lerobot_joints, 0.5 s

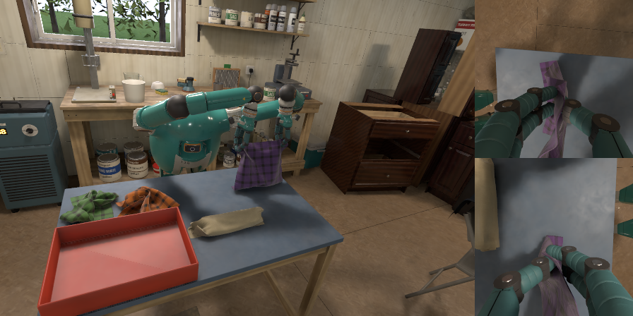R joints 150 19 -75 68 113 -110 -98, 427 113 213, 3 -18 -98, -100 -3 -2, 0, tips 0 -3 145, 12 -1 145, -12 5 148. L joints 136 97 -71 112 -66 112 51, 424 331 216, 2 8 -100, 100 3 2, 0, tips 0 8 146, 12 -4 147, -12 -4 148. Torso joints 324. Base. Camera 1330 -352 689, -79 40 -46, 40 91 11
{"right_j1.pos": 150.0, "right_j2.pos": 19.4, "right_j3.pos": -75.0, "right_j4.pos": 68.4, "right_j5.pos": 112.9, "right_j6.pos": -109.6, "right_j7.pos": -97.6, "right_grip.pos": 0, "right_thumb_x.pos": 0.0, "right_thumb_y.pos": -2.6, "right_thumb_z.pos": 145.4, "right_index_x.pos": 11.5, "right_index_y.pos": -1.2, "right_index_z.pos": 144.8, "right_middle_x.pos": -11.5, "right_middle_y.pos": 5.3, "right_middle_z.pos": 147.7, "left_j1.pos": 136.1, "left_j2.pos": 96.7, "left_j3.pos": -71.0, "left_j4.pos": 111.6, "left_j5.pos": -65.8, "left_j6.pos": 112.5, "left_j7.pos": 51.0, "left_grip.pos": 0, "left_thumb_x.pos": 0.0, "left_thumb_y.pos": 8.3, "left_thumb_z.pos": 146.2, "left_index_x.pos": 11.5, "left_index_y.pos": -4.3, "left_index_z.pos": 147.1, "left_middle_x.pos": -11.5, "left_middle_y.pos": -3.7, "left_middle_z.pos": 147.5, "t1.pos": 323.6, "forward.pos": 0.0, "left.pos": 0.0, "turn_left.pos": 0.0}

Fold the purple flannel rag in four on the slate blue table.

{"right_j1.pos": 144.9, "right_j2.pos": 16.5, "right_j3.pos": -76.7, "right_j4.pos": 59.5, "right_j5.pos": 109.6, "right_j6.pos": -109.1, "right_j7.pos": -105.7, "right_grip.pos": 0, "right_thumb_x.pos": 0.0, "right_thumb_y.pos": 19.2, "right_thumb_z.pos": 132.1, "right_index_x.pos": 11.5, "right_index_y.pos": -13.9, "right_index_z.pos": 137.1, "right_middle_x.pos": -11.5, "right_middle_y.pos": -13.7, "right_middle_z.pos": 137.2, "left_j1.pos": 130.1, "left_j2.pos": 91.8, "left_j3.pos": -73.7, "left_j4.pos": 105.1, "left_j5.pos": -69.9, "left_j6.pos": 109.0, "left_j7.pos": 46.6, "left_grip.pos": 0, "left_thumb_x.pos": 0.0, "left_thumb_y.pos": -15.1, "left_thumb_z.pos": 132.7, "left_index_x.pos": 11.5, "left_index_y.pos": 13.6, "left_index_z.pos": 137.7, "left_middle_x.pos": -11.5, "left_middle_y.pos": 15.6, "left_middle_z.pos": 137.2, "t1.pos": 323.6, "forward.pos": -0.1, "left.pos": 0.0, "turn_left.pos": 0.0}
